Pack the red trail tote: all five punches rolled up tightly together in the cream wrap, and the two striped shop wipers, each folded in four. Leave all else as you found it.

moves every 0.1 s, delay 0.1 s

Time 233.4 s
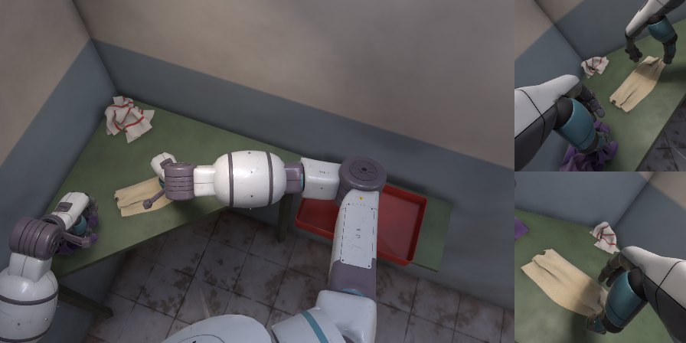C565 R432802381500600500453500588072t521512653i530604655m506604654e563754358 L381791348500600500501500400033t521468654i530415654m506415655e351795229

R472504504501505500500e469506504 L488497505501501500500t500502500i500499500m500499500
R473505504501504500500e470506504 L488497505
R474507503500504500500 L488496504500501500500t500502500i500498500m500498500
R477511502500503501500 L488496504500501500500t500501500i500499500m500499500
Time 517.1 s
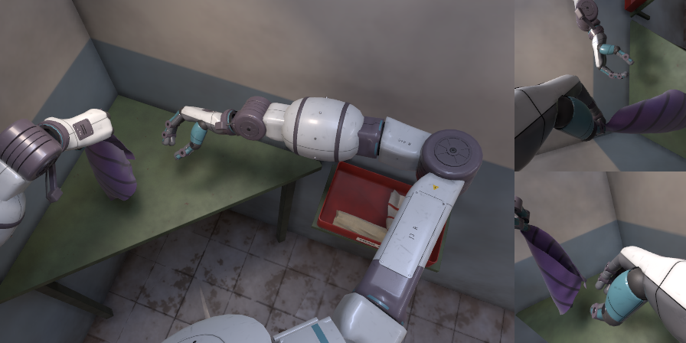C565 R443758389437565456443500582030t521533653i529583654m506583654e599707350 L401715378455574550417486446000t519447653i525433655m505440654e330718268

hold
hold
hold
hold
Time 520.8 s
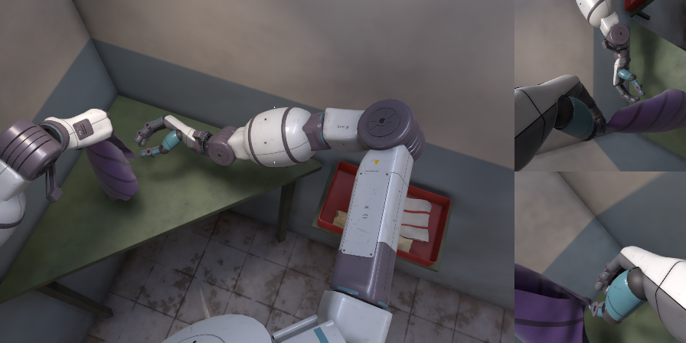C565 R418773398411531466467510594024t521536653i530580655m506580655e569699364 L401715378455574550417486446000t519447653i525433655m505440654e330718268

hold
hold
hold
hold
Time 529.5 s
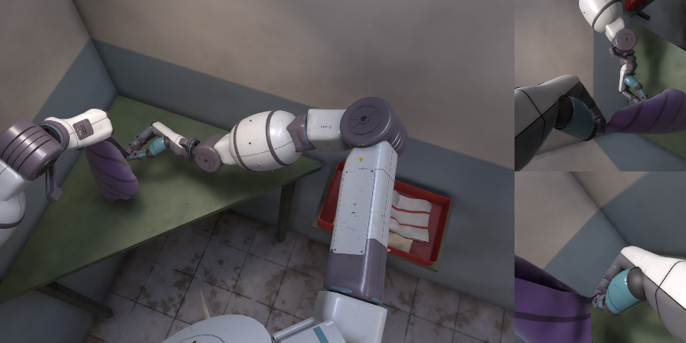C565 R409776394411531466467510594000t522547654i525565655m507554651e561700366 L401715378455574550417486446000t519447653i525433655m505440654e330718268

hold
hold
hold
hold
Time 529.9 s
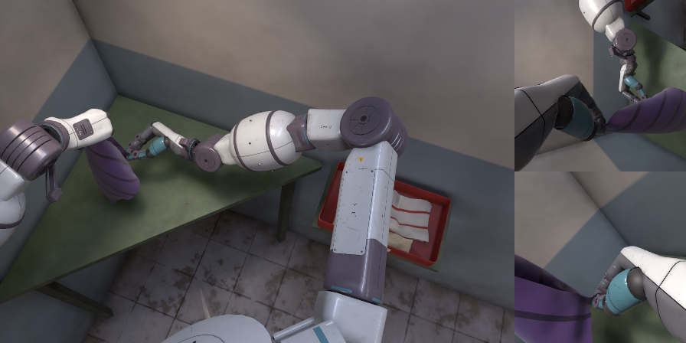C565 R409776394411531466467510594000t522547654i525565655m507554651e561700366 L401715378455574550417486446000t519447653i525433655m505440654e330718268

hold
hold
hold
hold
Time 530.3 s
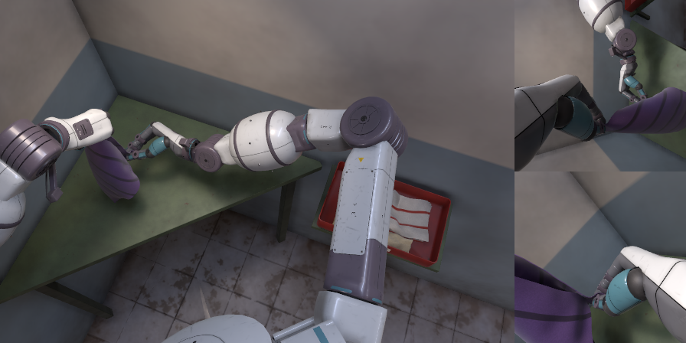C565 R409776394411531466467510594000t522547654i525565655m507554651e561700366 L401715378455574550417486446000t519447653i525433655m505440654e330718268

hold
hold
hold
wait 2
R503499502501498499500 L499501500
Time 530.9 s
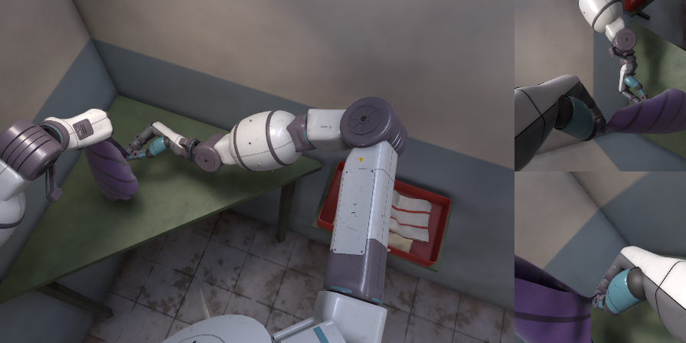C565 R409776394411531466467510594000t522547654i525565655m507554651e561700366 L401715378455574550417486446000t519447653i525433655m505440654e330718268

R506497503502496498500 L498502500501501500500
R511494505504493497500 L498504500501502500500
R513493506505492496500 L497504499502503500500
R513493507505493496500 L496504499
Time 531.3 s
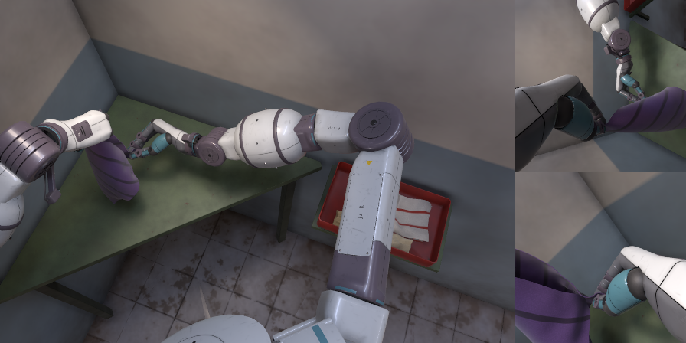C565 R412775395415536461461507592000t522547654i525565655m507554651e565704365 L400717378456573552416487447000t519447653i525433655m505440654e330719267

R512494507505494496500e532559488 L496504499501501499500
R512495508504495496500e526559487 L497504500501502499500
R515494509504494496500 L497506500501502499500
R515490508505492497500 L495506500501502499500
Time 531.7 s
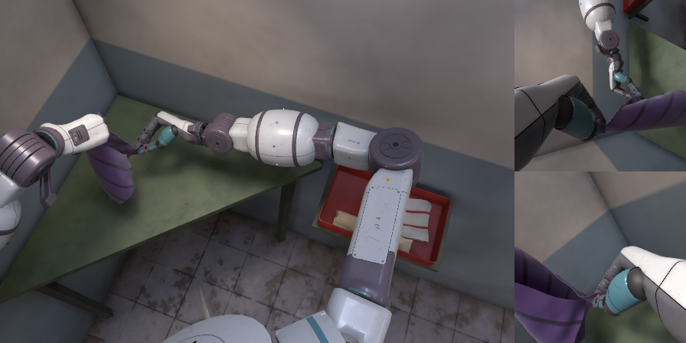C565 R417772398421544456453504588000t522547654i525565655m507553650e577723361 L399718378458573554415489449000t519447653i525433655m505440654e329721264

R516491506506491496500 L494508499501502499500
R516489507506491496500 L493508499502502499500
R516487506506493494500 L494510499502503499500
R517487505505497492500 L494511500502503499500
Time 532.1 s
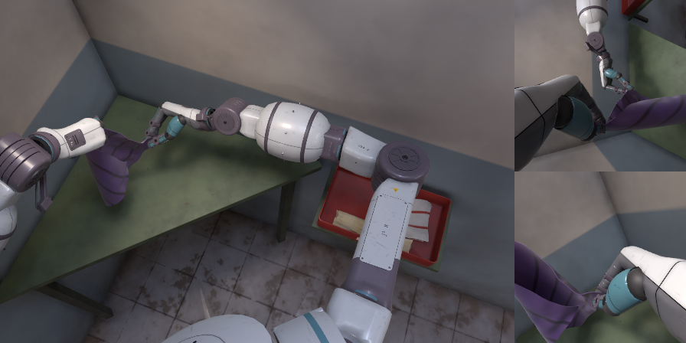C565 R424768401430552451443500582000t522547654i525565655m507553650e582733358 L396721378461572557413491451000t519447653i525433655m505440654e327724260

R517485505505501491500 L495510500
R517485504506502491500 L495511500502502500500
R516484503506502491500 L496511500502503500500
R516484504506503491500 L496513500502503499500
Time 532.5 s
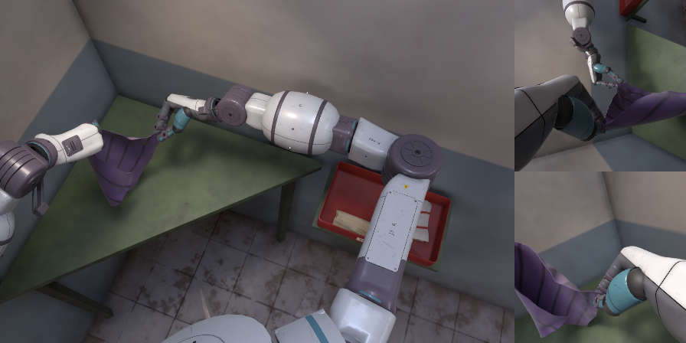C565 R432763403437564456443500582000t522548654i525565655m507553650e586724357 L394726378463571560412493454000t519447653i525433655m505440654e326727256

R515484504506503490500 L496513501
R514484503505502490500e505474498 L496513502501502499500e497505491
R513483502505502490500 L498513502502503499500
R513483503506502490500 L498513502502503499500
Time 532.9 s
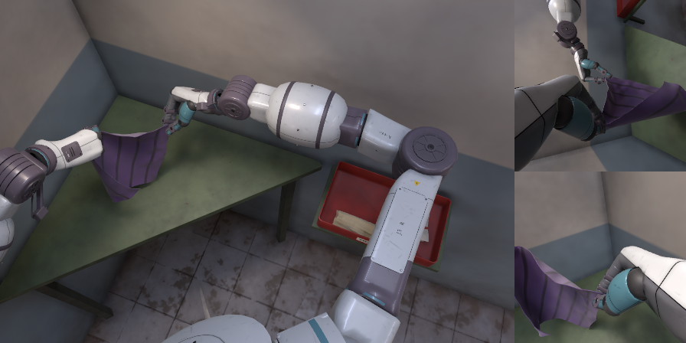C565 R438757404445575464447501585000t522548654i525565655m507553650e589714356 L393731379466570563410495457000t519447653i525433655m505440654e325730253

R512484502506502490500 L499514502502503499500
R511484502506502491500 L499512503
R510485501506502491500 L500512503502502499500
R510485501505503490500 L501512503502503499500
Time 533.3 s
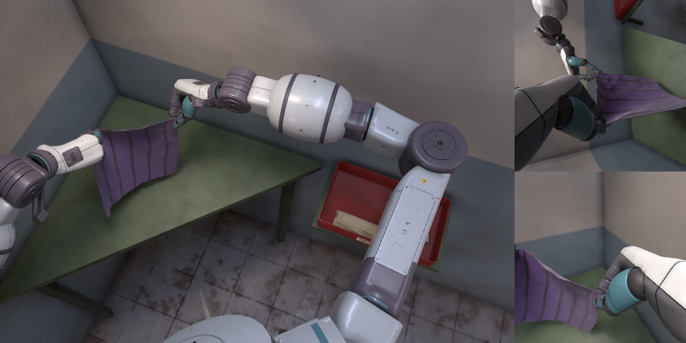C565 R444751406454585473450501587000t522548653i525565655m507553650e591706355 L392736380469569566409497459000t519447653i525433655m505440654e324734250

R509485501505503490500e496480500 L501512502502503499500
R508485501506502490500 L501511503
R507488501505502491500 L502510503501502499500
R506492500504502493500 L502508502501502499500
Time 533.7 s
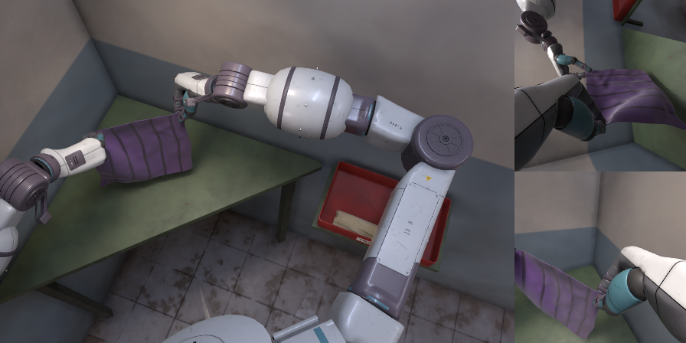C565 R448745406465592481453500588000t522548653i525565655m507553650e590699354 L393741381472568568407499462000t519447653i525433655m505440654e324737248

R504495501502501496500 L501504501
R501498500501500498500 L501502501
hold
R500500500
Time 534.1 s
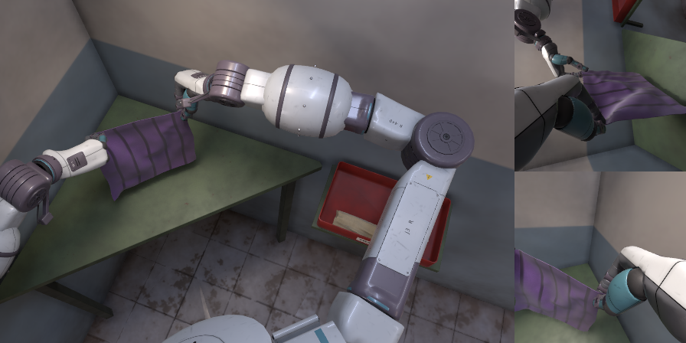C565 R450744407470594484454500589000t522548653i525565655m507553650e589696354 L394743382473567569407500464000t519447653i525433655m505440654e324738248

hold
hold
hold
hold
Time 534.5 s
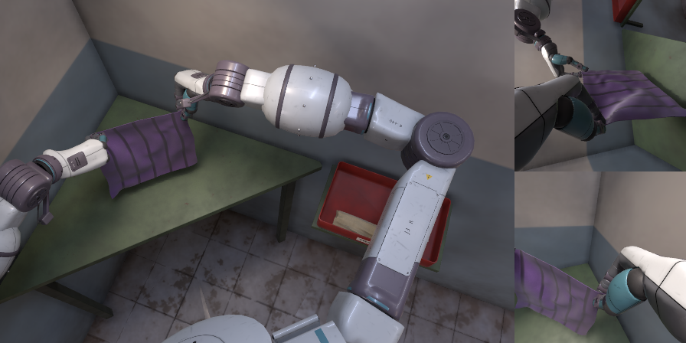C565 R450744407470594485454500589000t522548653i525565655m507553650e589696354 L394743382473567569407500464000t519447653i525433655m505440654e324738248

hold
hold
hold
hold
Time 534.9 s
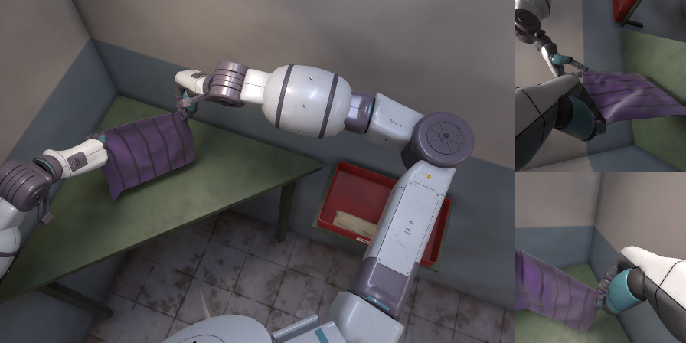C565 R450744407470594485454500589000t522548653i525565655m507553650e589696354 L394743382473567569407500464000t519447653i525433655m505440654e324738248

hold
hold
hold
hold
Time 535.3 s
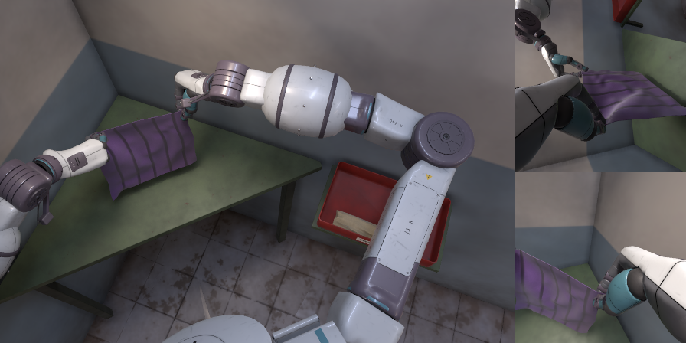C565 R450744407470594485454500589000t522548653i525565655m507553650e589696354 L394743382473567569407500464000t519447653i525433655m505440654e324738248

hold
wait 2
R499500502 L499500501501500501500
R498501503500500499500 L498501503
R496502506501500498500 L497502505502500501500
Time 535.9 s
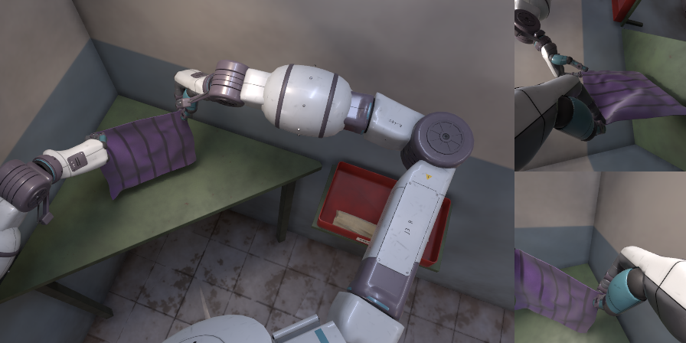C565 R449744407470594485454500589000t522548653i525565655m507553650e589696355 L393743382473566570407500464000t519447653i525433655m505440654e324738248

R493502509501500498500 L495503508504501501500
R492503511501500497500 L493504510505501502500
R491503513502500497500 L492505511505500502500
R491504514502500497500e486495506 L493504512505500502500
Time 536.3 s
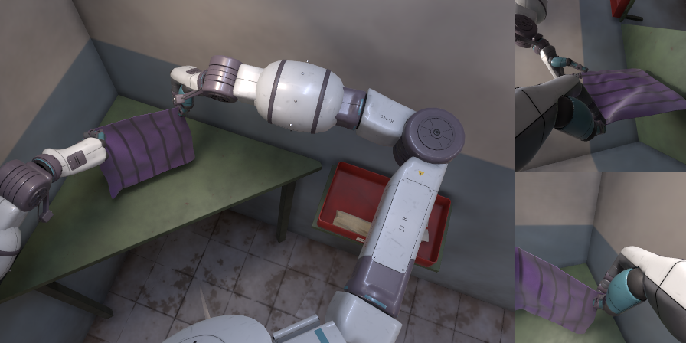C565 R447745411473595486454501589000t522548653i525566655m507553650e585696357 L391744386472562573407500464000t519447653i525433655m505440654e325740247

R491504514502500497500 L493504512505500502500
R491503513502500497500 L493505512505500502500
R491503513502500496500 L492505512506500502500
R491504514502500496500 L492505512506500502500
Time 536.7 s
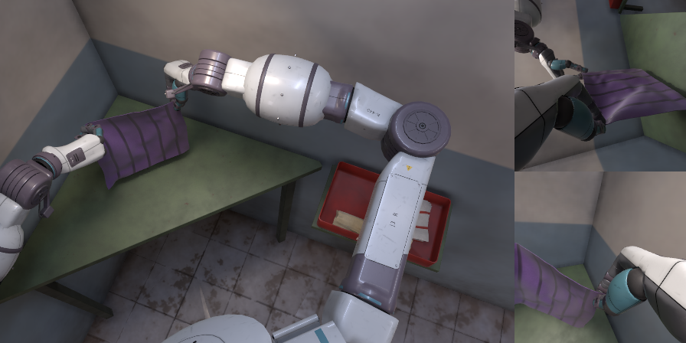C565 R443746418478597488454500589000t522548653i525566655m507553650e577694360 L388746392470556578407500464000t520447653i525433655m505440654e326743248

R491503514502500497500 L492504511506500502500
R492503514502501497500 L493505511505500502500
R491503513502500497500 L493505512505500502500
R491504513502500497500e483496505 L493504512505500502500
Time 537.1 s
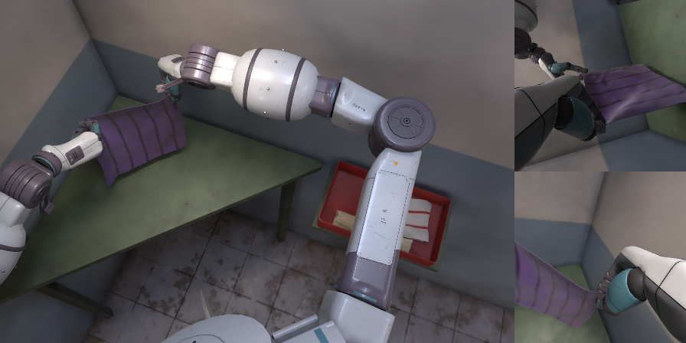C565 R440748423482598490454501589000t522548653i525566655m507553650e572694362 L385747396468550581407500464000t520447653i525433655m505440654e326745248

R491504513502500497500e484494504 L493505512505500502500
R492503512502500497500e485497504 L493505511505500502500e501503500
R493505511502500497500e486500504 L494506509505500502500
R495507508 L496507506504500501500
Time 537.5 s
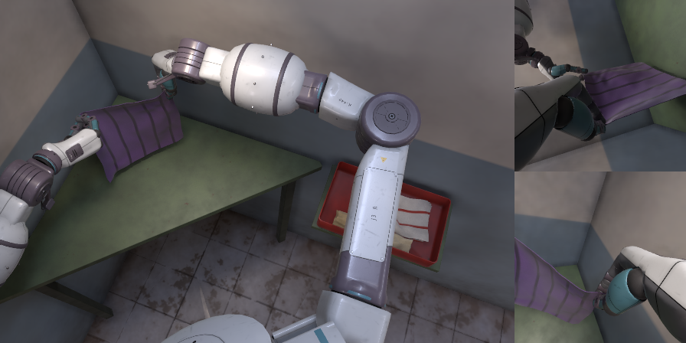C565 R436749428487599492454501589000t522548653i525566655m507553650e565693364 L382749401467543584407500464000t520447653i525433655m505440654e327747249

R497510505501500499500 L498511504503500501500
R499509503 L499509503503500501500
R500510502 L499510501
R500511499 L500511499502500501500
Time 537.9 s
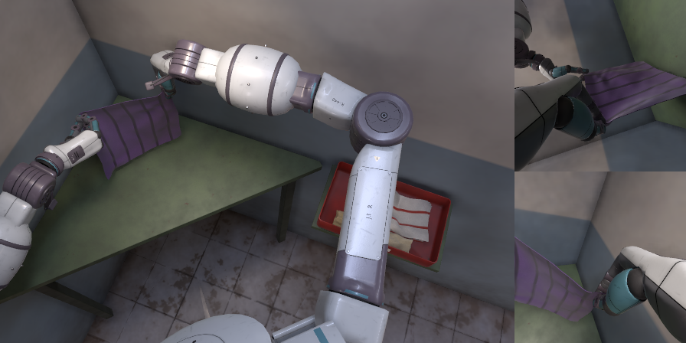C565 R435753430488599493454500589000t522548653i525566655m507553650e562694365 L381753403467539586407500464000t520447653i525433655m505441654e327750248

R501510497 L501510497
R503509493501500501500 L503509493
R505507489 L505507489
R507507485501500502500 L507508486
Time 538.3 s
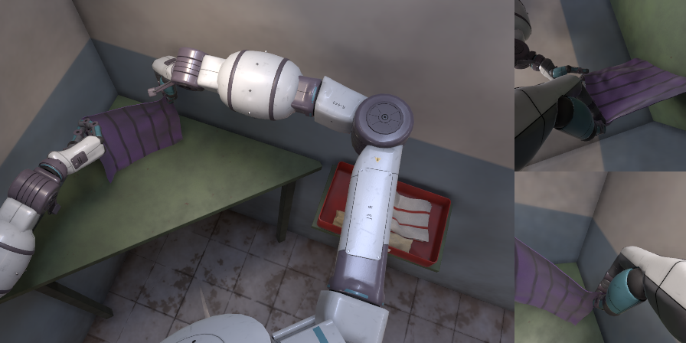C565 R436758428487599494454499589000t522548653i525566655m507553650e564697365 L381757400466538586407500464000t520447653i525433655m505441654e328753245

R507505484501500502500e513499496 L507506485
R505504490e509499497 L503504490
L501501496
hold
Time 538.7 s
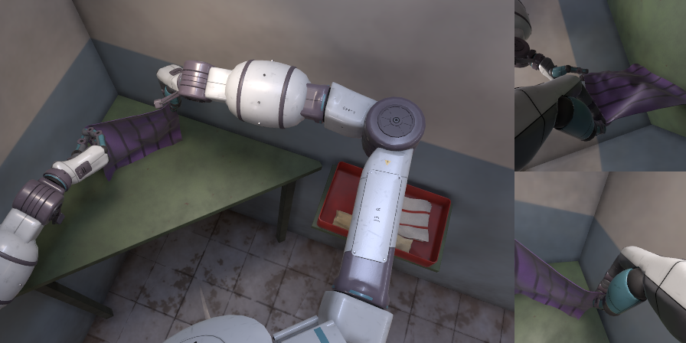C565 R438759423485599496454497589000t522548653i525566655m507553650e568696363 L383759396466537586407500464000t520447653i525433655m505441654e327754242

R499501501500500500500
R500500500
hold
hold
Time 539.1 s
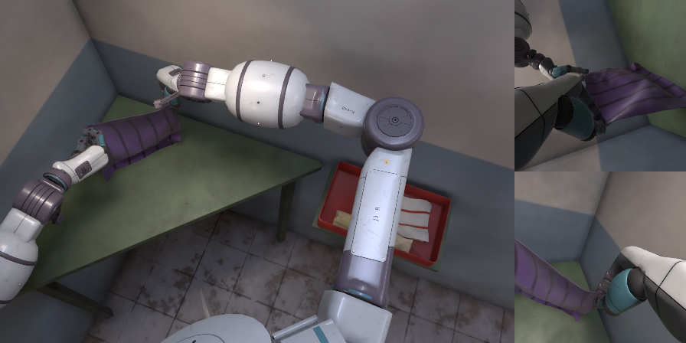C565 R438759424485599496454497589000t522548653i525566655m507553650e568697363 L383759396466538586407500464000t520447653i525433655m505441654e327754242

hold
R500501499 L500500499
R503503494500500501500 L503503494
R506505487501500502500 L506505487
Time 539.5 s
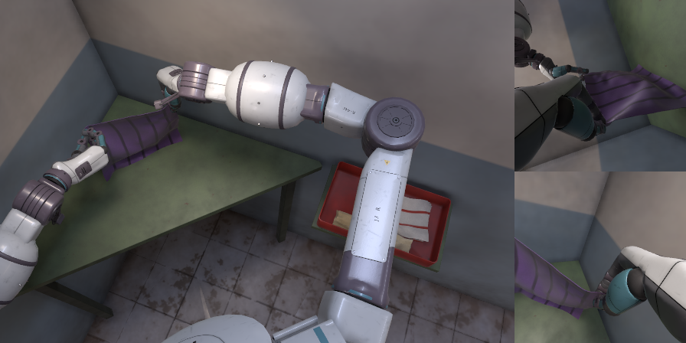C565 R438759423485599496454497589000t522548653i525566655m507553650e568697363 L383759396466538586407500464000t520447653i525433655m505441654e327754241

R508506483501500502500 L508506483
R508505482501500502500 L508505482
R507506483501500502500e514502495 L507506483
R507507483501500502500e513501495 L506507484
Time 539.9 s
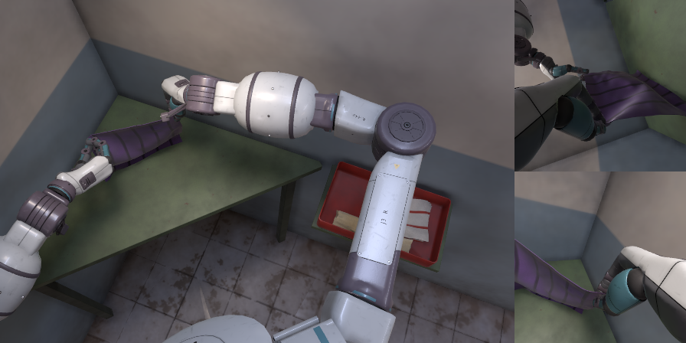C565 R441762417482598497455494589000t522548653i525566655m507553650e574699362 L387762389466538586407500464000t520447653i525433655m505441654e327756237

R506507483501500502500 L506507484
R508507483501500502500 L507507484
R507506483501499502500 L507506484
R507507484501499502500 L507507484
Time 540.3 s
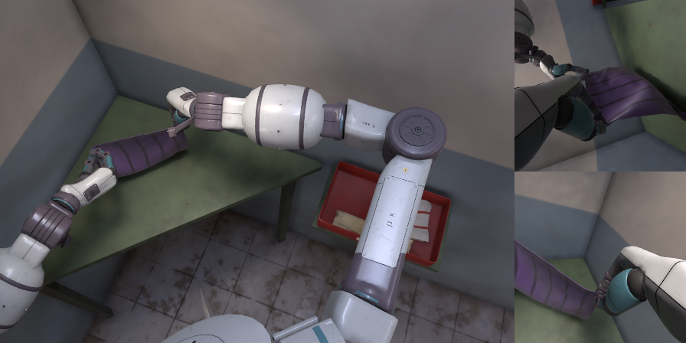C565 R444764410479598499455491589000t522548653i525566655m507553650e580700360 L389764383466538586407500464000t520447653i525433655m505441654e327759232

R506509484 L506509485498500499500
R506510485500500501500 L506509486
R506512486501500501500e509505496 L505510487497500499500
R506512487501500501500e509505496 L506511487496500499500
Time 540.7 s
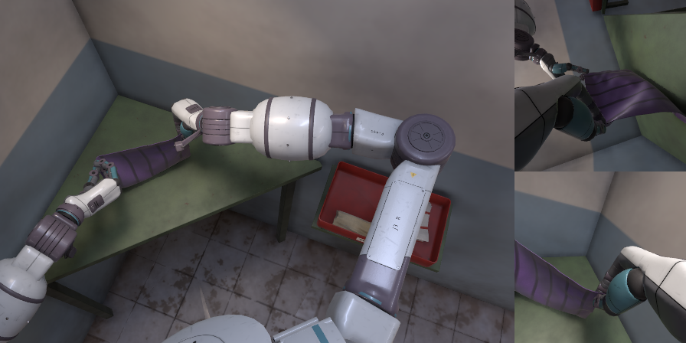C565 R447768403477597500454489588000t522548653i525566655m507553650e585704358 L392768376467540586407500464000t520447653i525433655m505441654e326760227

R506511487e510506496 L505511488496500498500
R506511487500500501500e509507496 L505511488497500498500
R505512486e509507496 L506511487497500499500
R505511486501500501500e508507496 L506510487496500499500
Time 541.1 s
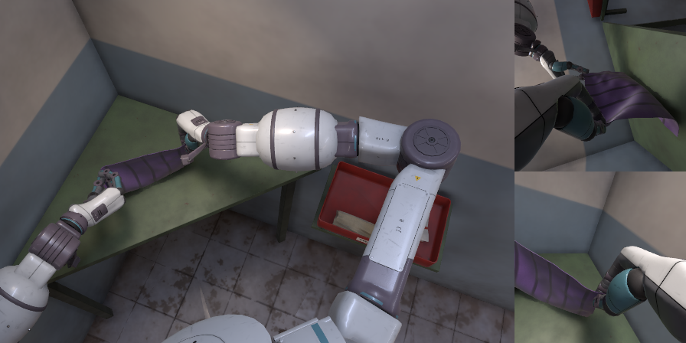C565 R449773398476597501455487588000t522548653i525566655m507553650e588706356 L394773371467544583407500464000t520447653i525433655m505441654e326761224

R506512487501500501500e508507496 L505511487496500499500
R507513487501500501500e508507496 L505512487496500498500
R506511487 L505510488497500499500
R505511486501500501500 L505511488496500499500
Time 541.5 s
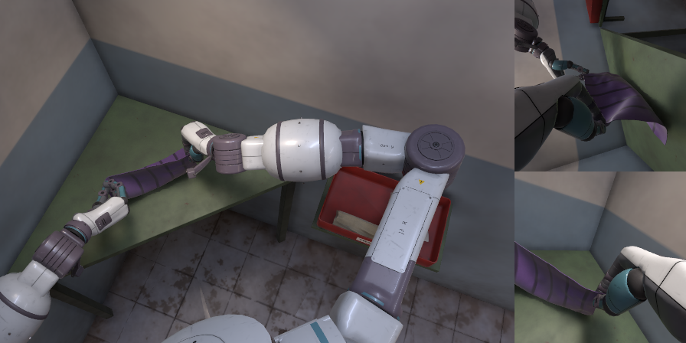C565 R452778393474597503455485588000t522548653i525566655m507553650e592709354 L396778365468549581407500464000t520447653i525433655m505441654e326761221

R505512486 L505511487496500499500
R506512487500500501500 L506511487496500498500
R505511488500499501500 L505510489
R504509490501499501500 L504508491497500499500
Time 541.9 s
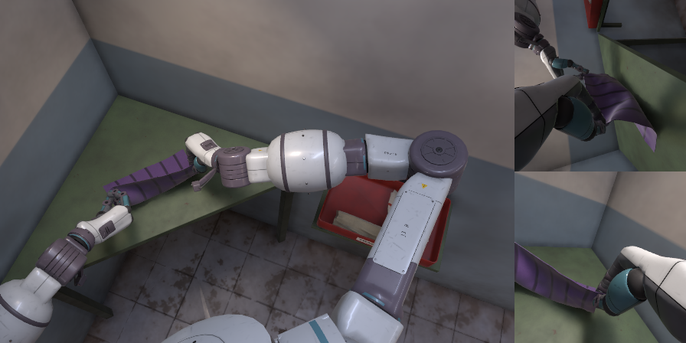C565 R454783387473596504455484588000t522548653i525566655m507553650e595713353 L399782360469554578407500464000t520447653i525433655m505441654e326761218

R503506492 L503506493
R502504496 L502504496
R501502498
hold
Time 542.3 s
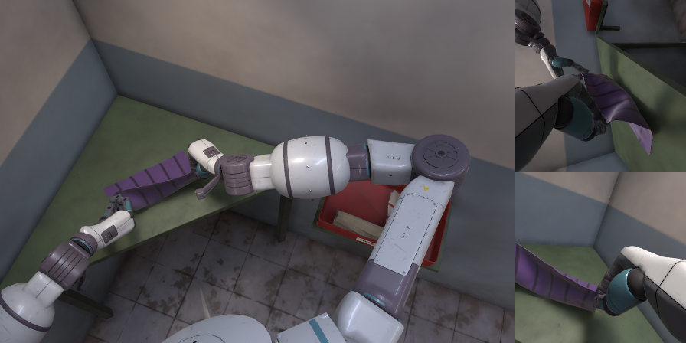C565 R455785384473596504455483587000t522548653i525565655m507553650e597715352 L400785358470556577407500464000t520447653i525433655m505441654e326762217

hold
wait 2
R499500501 L499500500499500499500
R498501503499500499500 L498501502498500499500
R495503505497500497500 L496502504497500499500
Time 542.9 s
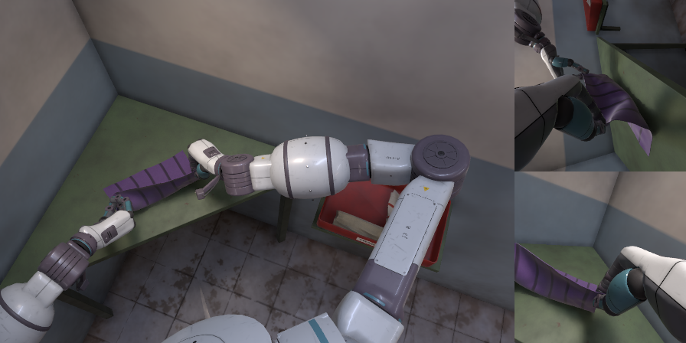C565 R455785384473596504454483587000t522548653i525565655m507553650e597715352 L400785358470557577407500464000t520447653i525433655m505441654e326762217

R494504507496500496500 L495503506496499499500
R492505510495500495500e483490510 L493504508495498498500
R491506511494500494500e481489511 L493505509494498497500
R491506511494500494500e479490511 L493505509494499497500
